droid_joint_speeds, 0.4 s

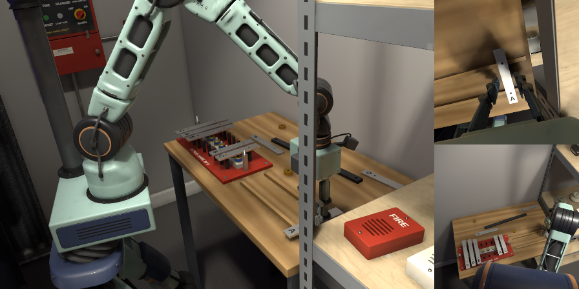R joints 22 29 -5 109 3 43 -40, 450 -198 36, 0 0 -100, 21 -98 0, 41. Torso joints 335. Base. Camera 109 -840 577, 19 88 -44, 96 -25 -10

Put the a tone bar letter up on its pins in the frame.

[0.00, 0.00, 0.00, 0.00, 0.00, 0.00, 0.00, 0.88, 0.000, 0.000, 0.000, 0.000]
